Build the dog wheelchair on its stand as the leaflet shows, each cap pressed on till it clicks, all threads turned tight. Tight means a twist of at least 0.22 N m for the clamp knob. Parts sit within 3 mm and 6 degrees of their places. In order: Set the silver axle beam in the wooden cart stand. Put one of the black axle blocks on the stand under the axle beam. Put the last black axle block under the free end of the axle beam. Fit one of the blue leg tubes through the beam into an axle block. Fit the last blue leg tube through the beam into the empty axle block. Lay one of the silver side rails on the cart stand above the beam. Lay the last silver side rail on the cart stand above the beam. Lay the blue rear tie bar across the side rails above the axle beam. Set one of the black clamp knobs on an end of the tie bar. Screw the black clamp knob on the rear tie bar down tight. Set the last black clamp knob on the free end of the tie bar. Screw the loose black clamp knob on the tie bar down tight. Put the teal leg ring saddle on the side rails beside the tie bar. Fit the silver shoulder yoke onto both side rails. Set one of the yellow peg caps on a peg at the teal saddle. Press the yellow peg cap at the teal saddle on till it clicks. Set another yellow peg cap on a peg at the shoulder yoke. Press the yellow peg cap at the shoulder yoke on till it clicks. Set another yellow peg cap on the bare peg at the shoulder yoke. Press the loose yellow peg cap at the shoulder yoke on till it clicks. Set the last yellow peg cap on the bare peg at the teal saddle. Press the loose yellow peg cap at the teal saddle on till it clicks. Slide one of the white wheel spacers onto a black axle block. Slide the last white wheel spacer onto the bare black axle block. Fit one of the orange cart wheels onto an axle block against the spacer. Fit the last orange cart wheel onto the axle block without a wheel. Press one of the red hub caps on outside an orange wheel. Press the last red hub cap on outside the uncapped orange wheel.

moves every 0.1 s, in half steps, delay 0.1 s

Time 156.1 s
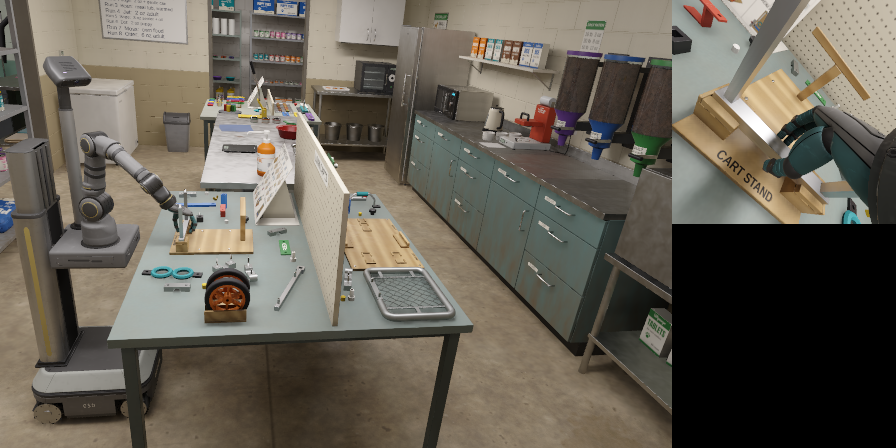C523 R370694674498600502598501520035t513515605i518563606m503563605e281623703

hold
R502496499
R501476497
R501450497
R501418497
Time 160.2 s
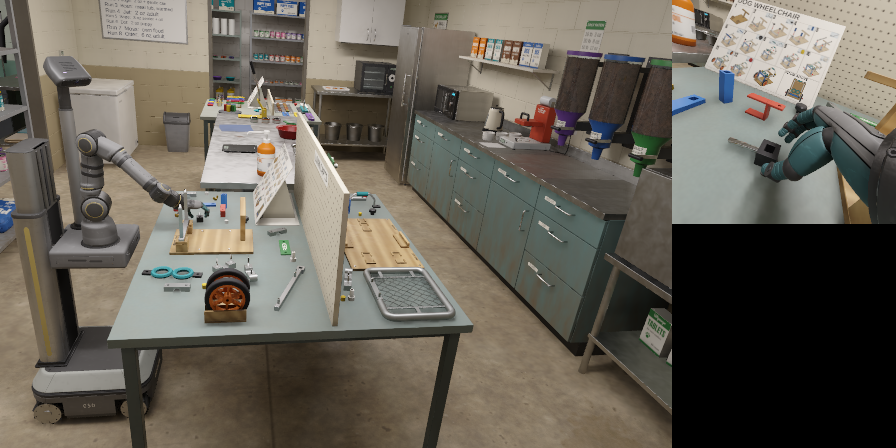C523 R370701727507585553597482515044t513511605i518568605m503568606e278623705

R503522512
R500512506
hold
hold
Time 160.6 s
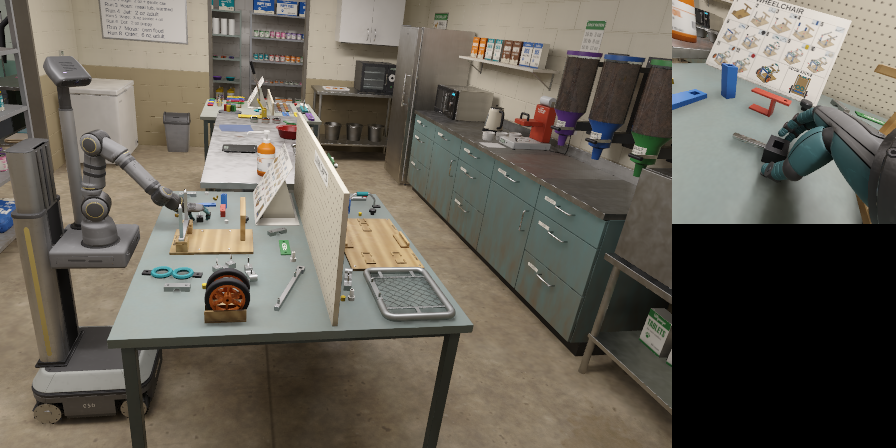C523 R371704729507585553597482515043t513512605i518568605m503568606e280623706

hold
Rt499503500i500497500m500497500
Rt499505500i500495500m500495500
Ri500495500m500495500
Rt500505500i500495500m500494500
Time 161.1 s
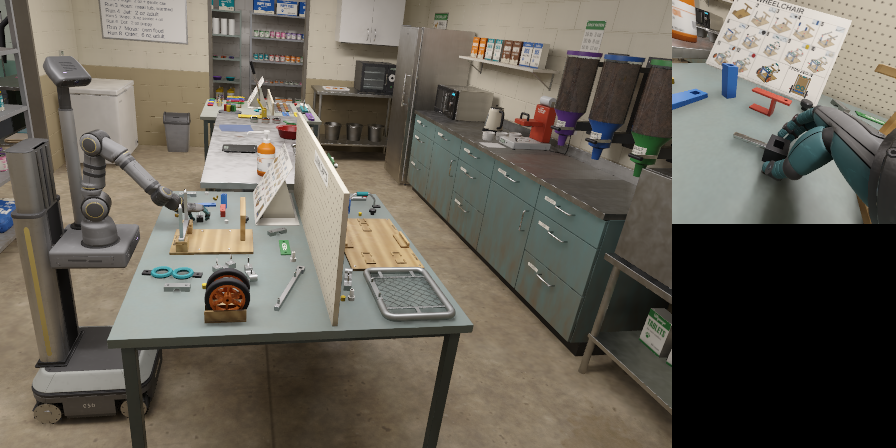C523 R370704729507585553597482515036t513515605i518564605m503563606e280623706

R502500499t500505500i500495500m500494500
Rt500505500i500495500m500494500
Rt500505500i500495500m500494500
Rt500501500i500495500m500499500
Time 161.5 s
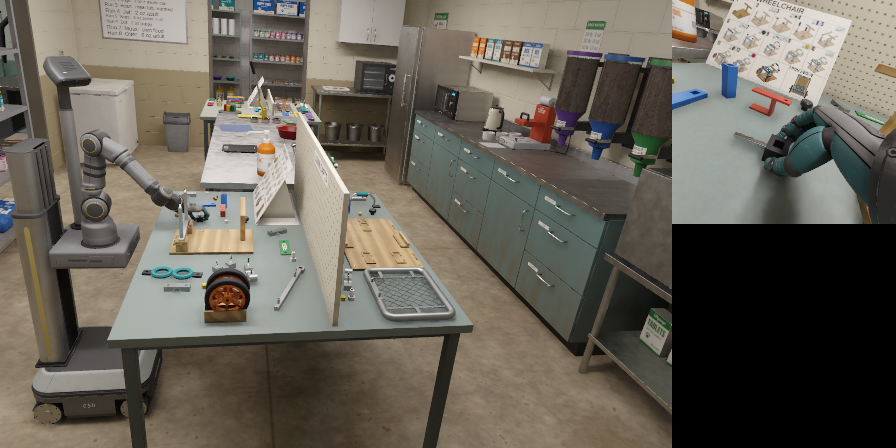C523 R371704729507585553597482515026t513519605i518558606m503557606e280623706

Rt500504499i500498500m500498499
Rt500510498i500496499m500497499
Rt501515496i499493498m500495498
Rt501516496i499492497
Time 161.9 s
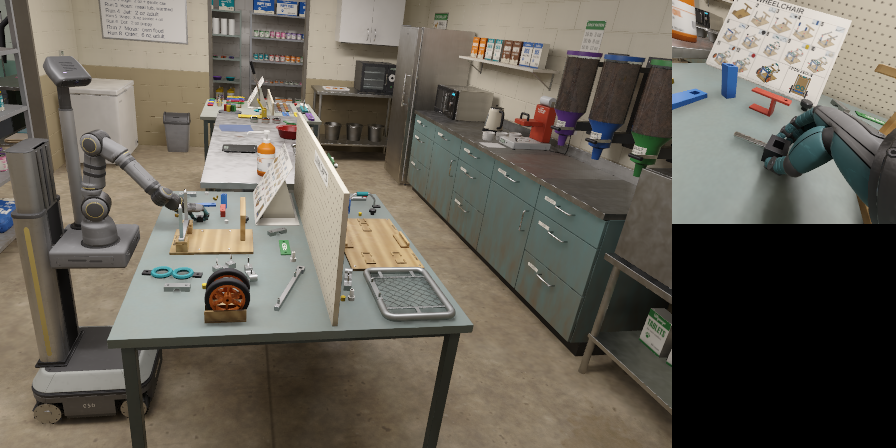C523 R371704729507585553597482515024t513520605i518557606m503557606e280623706

Rt501516496i500491497m500493498
hold
Ri500491498
Rm501494498
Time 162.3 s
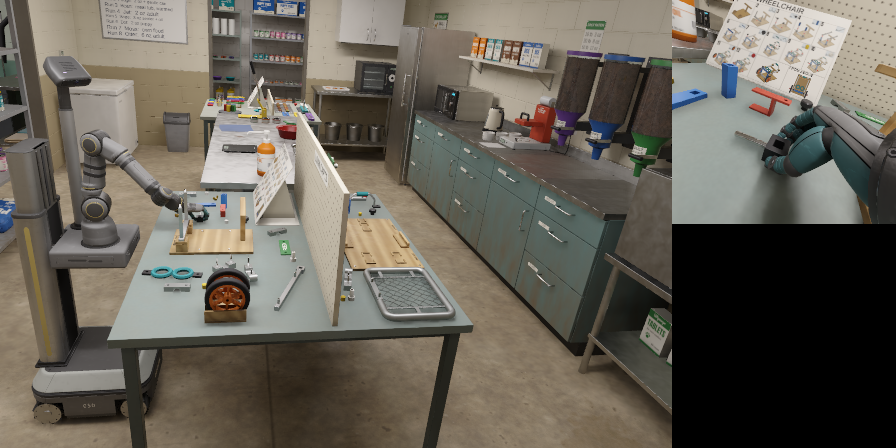C523 R371704729507585553597482515023t513520605i518557605m503556606e280623706

hold
hold
R502476499
R502452499
R502424499
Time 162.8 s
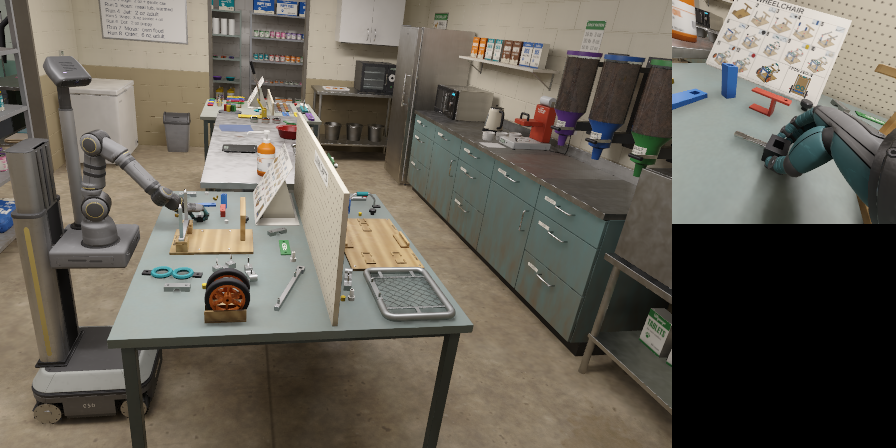C523 R371703729507585553597482515023t513520605i518557605m504557606e278623705

R500408500
R500388500
R500370500
R500358500
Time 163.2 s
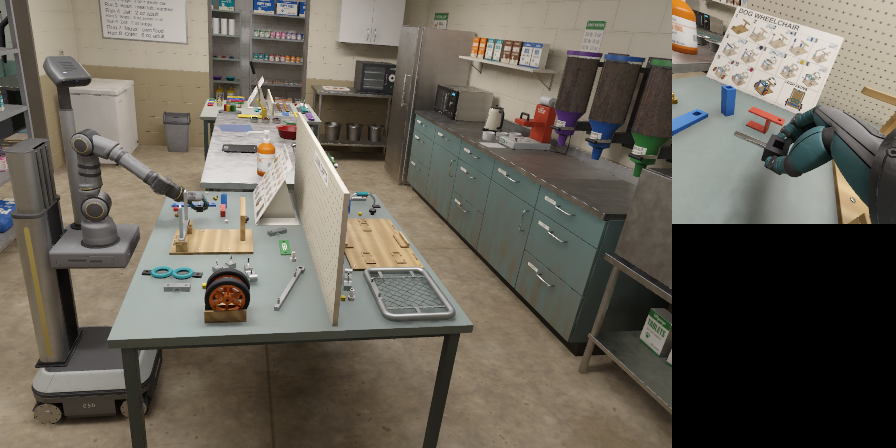C523 R371690729507585553597482515023t513520605i518557605m504557606e272623703

R501354497
R501354493
R499360483
R496384450502502499500
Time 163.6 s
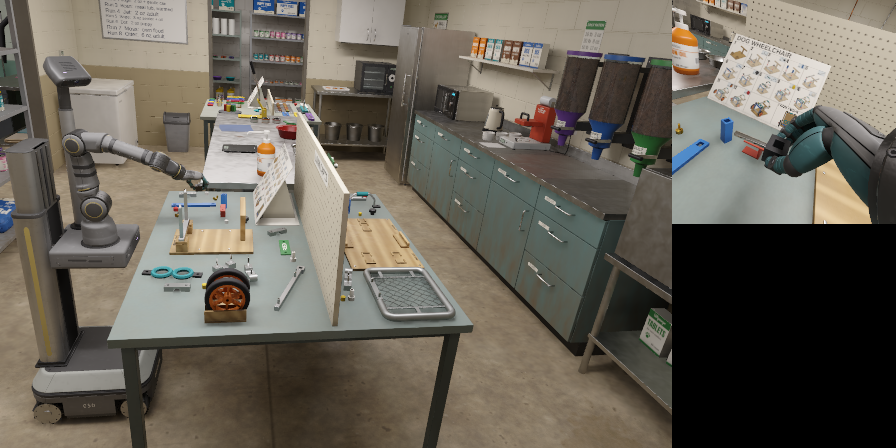C523 R371663729507585552597482515023t513520605i518557605m504557606e264623703

R492416412502506499500
R491452378500510500500
R489478364500512500500
R490496361500512500500
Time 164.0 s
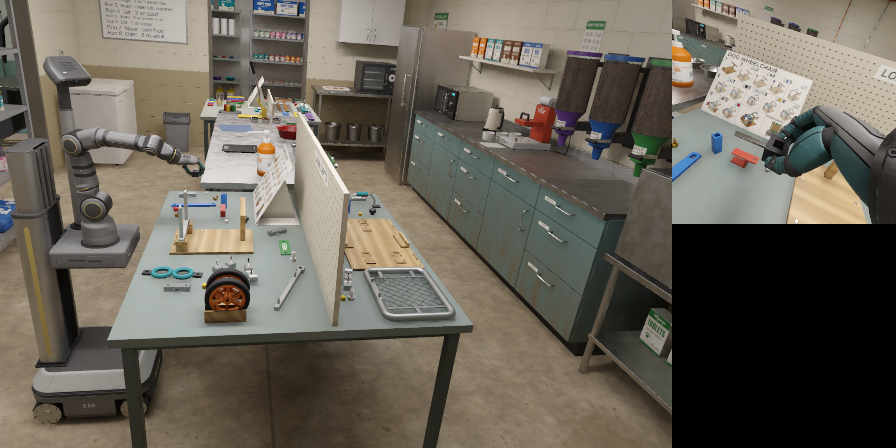C523 R369650715510585552598482512023t513520605i518556605m504557606e264623703

R489502368500510500500
R492510393500508500500
R494514422
R498514458
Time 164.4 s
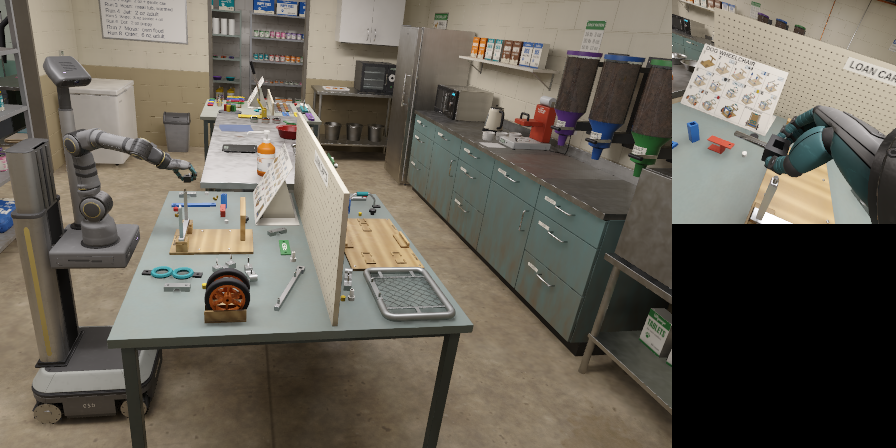C523 R368650694513584552598482506023t513520605i518556605m504557606e268623702

hold
hold
R501500497
hold
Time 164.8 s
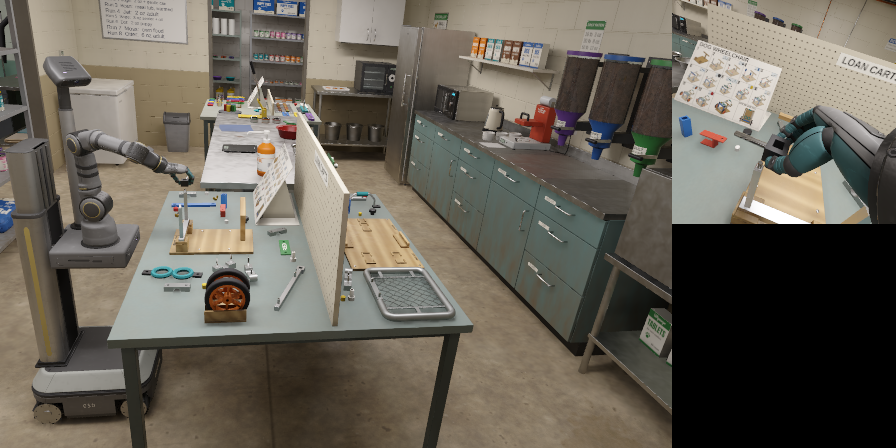C523 R368651690513585552598482506023t513520605i518556605m504557606e269623702

R502500499
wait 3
R498504512499498503500
R495508524500494504500
R496516526500494504500
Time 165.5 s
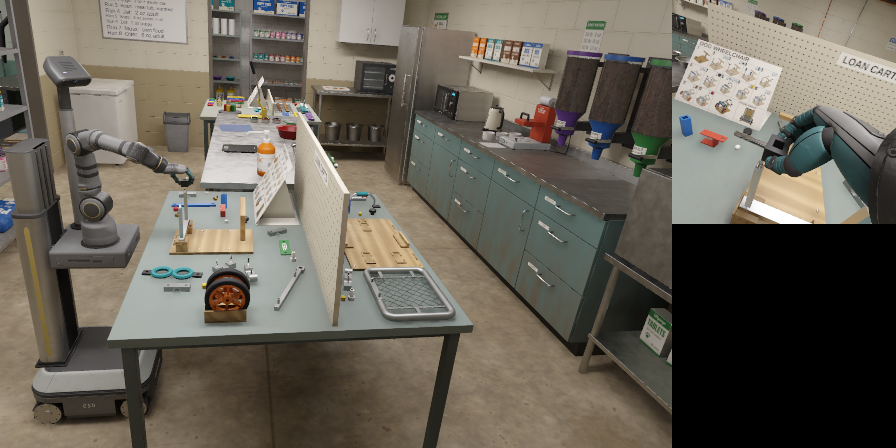C523 R367652692511585552598483507023t513520605i518556605m504557606e269623702

R497520519
R499516509501498502500
hold
R500502500
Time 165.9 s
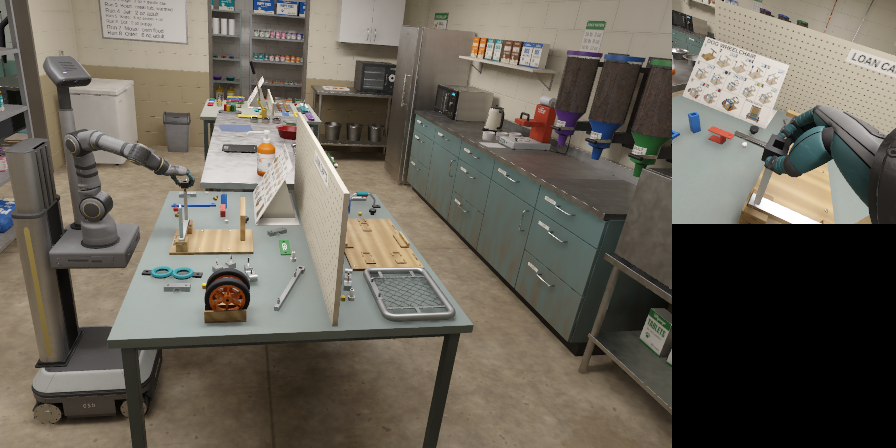C523 R366655694509585552598484509023t513520605i518556605m504557606e268623702

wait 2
R502502499
R502506499
R502512499
R502514499
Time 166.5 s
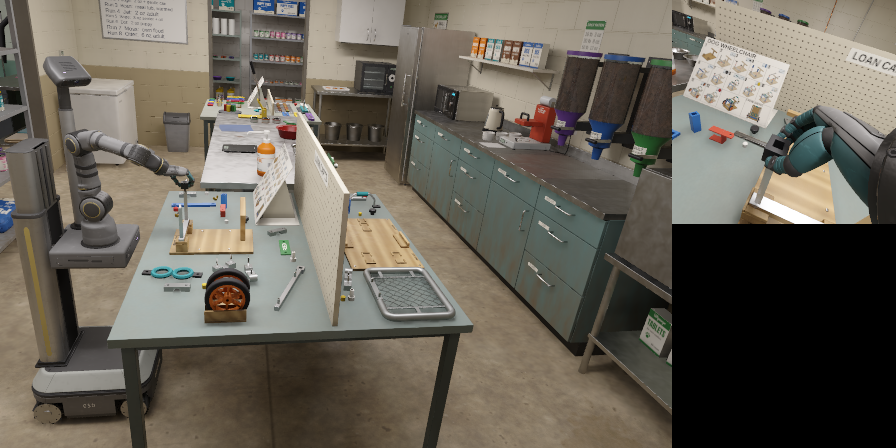C523 R366655694509585552598484509023t513520605i518556605m504557606e268623702

R502514499
R502514499
R500514500
R500516500
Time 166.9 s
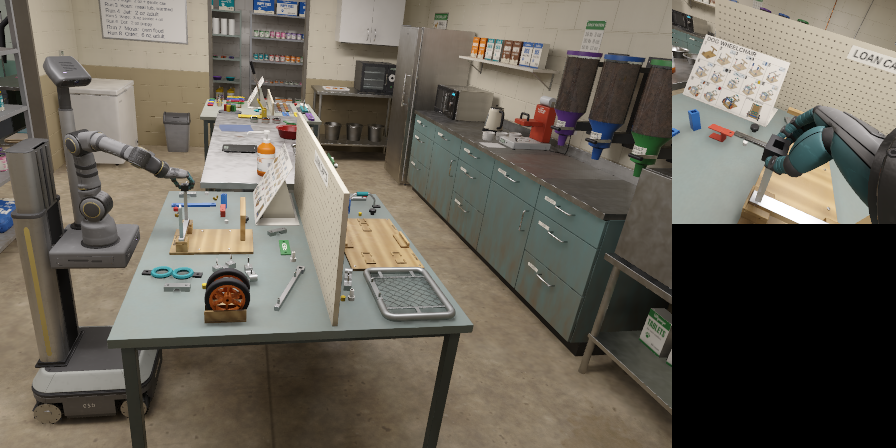C523 R366658694509585552598484509023t513520605i518556605m504557606e268623702

R500516500
R502516499
R502512499
hold
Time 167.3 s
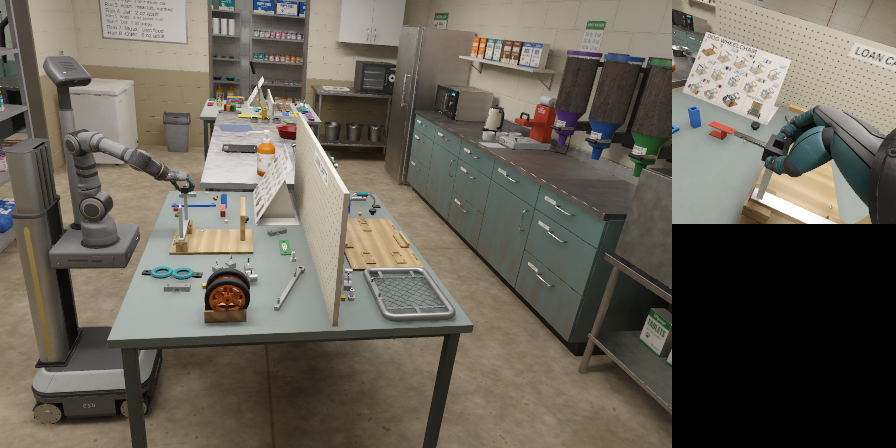C523 R366660694509585552598484509023t513520605i518556605m504557606e268623702

hold
hold
hold
R502518499
R502534499
